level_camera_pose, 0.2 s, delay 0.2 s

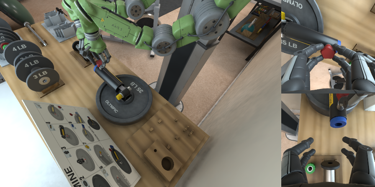R -229 559 615, 32 85 -42, -70 -9 -71, 76, tips 18 -46 147, 18 46 147, -18 46 147, -18 -46 147. L -171 511 502, 2 100 1, -90 1 43, 22, tips 19 19 145, 18 -19 145, -18 -20 146, -18 20 145. Base. Camera 653, 6 84 53, 100 -7 0
R443640404532585458430491429076t500500500i500500500m500500500r500500500 L457628376502600501410501543022t500500500i500500500m500500500r500500500 B500500500

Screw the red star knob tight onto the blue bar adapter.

L457628376502600500405502467041t499508501i500490501m500491501r500508502
